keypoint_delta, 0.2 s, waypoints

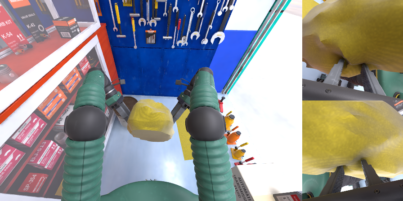R 104 506 338, -54 73 -43, 0 52 86, 43. L -109 507 342, 54 73 -41, 2 -50 -87, 42. Base. Head 0 47. Camera 1497, 0 73 68, 100 0 0

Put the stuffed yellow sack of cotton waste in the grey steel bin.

R492499497494501508493495501 L510500497504499505506495497 B437507517
